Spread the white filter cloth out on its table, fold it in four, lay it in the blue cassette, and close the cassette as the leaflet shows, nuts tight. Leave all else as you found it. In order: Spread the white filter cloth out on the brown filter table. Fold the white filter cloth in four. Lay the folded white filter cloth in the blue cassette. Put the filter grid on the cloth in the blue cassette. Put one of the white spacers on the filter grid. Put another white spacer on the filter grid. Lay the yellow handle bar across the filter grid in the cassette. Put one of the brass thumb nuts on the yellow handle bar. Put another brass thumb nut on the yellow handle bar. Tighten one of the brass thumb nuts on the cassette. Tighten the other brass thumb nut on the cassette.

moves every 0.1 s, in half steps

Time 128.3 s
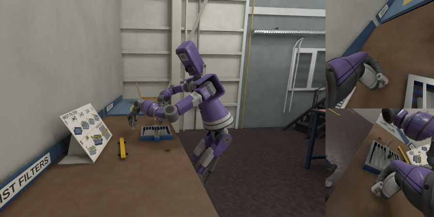C511 R495603612500600500483500402015t515530624i524559625m506560625r490543556e529539701 L439601578500600500577500436013t515470624i523441626m506442625r490458556e514564519

R485446481500514500500 L569452430
R486460478500520500500 L576462426
R483466477500526500500 L580466426t500485495r500499499
R481466478500526500500 L580468426499500498500
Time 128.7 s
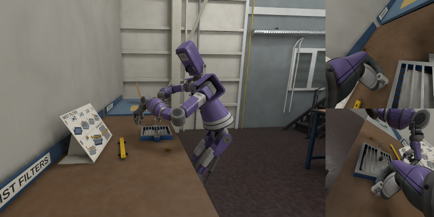C511 R492594608500600500468500405015t515530624i524559625m506560625r490543556e526537700 L454593563499600500577501436013t514470624i523441626m506442625r490457556e524565501

R478462476500526500500 L579468424
R477462474500526500500 L579468424
R478462473500528500500 L579466424
R478464473501528502500e470488478 L579468424
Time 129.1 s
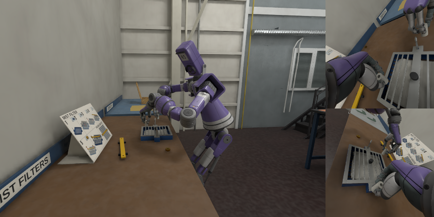C511 R488586603500600500451500413015t515530624i524559625m506560625r490543556e521536696 L470586548499600500577501436013t514470624i523441626m506441625r490457555e537563485

R480468477501526502500 L579466424
R482474480500524500500 L578470425
R481482478500520500500 L575482429
R481490478500514500500 L567494438e590438444
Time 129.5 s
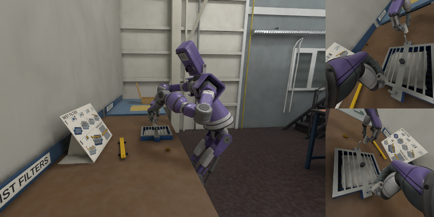C511 R484581598500600500438500422015t515530624i524559625m506560625r490543556e516534691 L486581534499600500577500436013t514470624i523441626m506441625r490457555e555554471

R488496486501508502500 L541498462
L515498482
hold
Lt502485496m500507497
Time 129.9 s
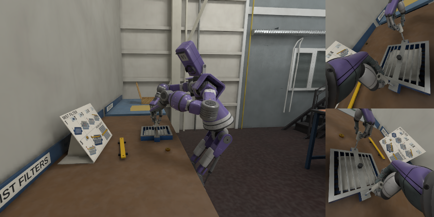C511 R483581597499600501436500423015t515530624i524559625m506560625r490543556e514535689 L489581530500600500577500436013t514470624i523441626m506442625r490457555e562548467

hold
hold
R502500499
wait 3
R499506498 L500508500
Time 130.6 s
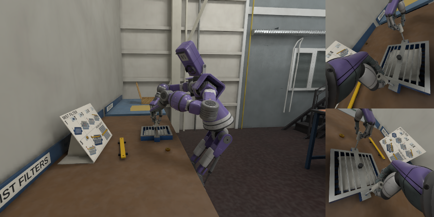C511 R483581597499600501436500423015t515530624i524559625m506560625r490543556e513535689 L489581530500600500577500436013t514470624i523441626m506442625r490457555e562548467

R496512497t500509498m500495498 L497514499
R496518497499500498500 L497518499
R499516498 L498514501
L500510500
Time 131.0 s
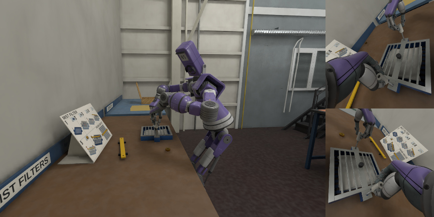C511 R483584596500600500436500423015t514530624i524559625m506560625r490543556e513536689 L489584530500600500577500436013t514470624i523441626m506442625r490457555e563549467

R500502500 L500504500
hold
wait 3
R498500501
hold
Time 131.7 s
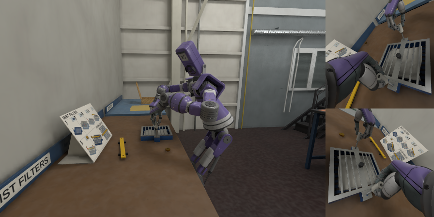C511 R482584596500600500436500423015t514530624i524559625m506560625r490543556e513537689 L489585530500600500577500436013t514470624i523441626m506442625r490457555e563549467

hold
hold
R500508500 L500508500t503484495
R500518500 L500518500
R500524500 L500524500
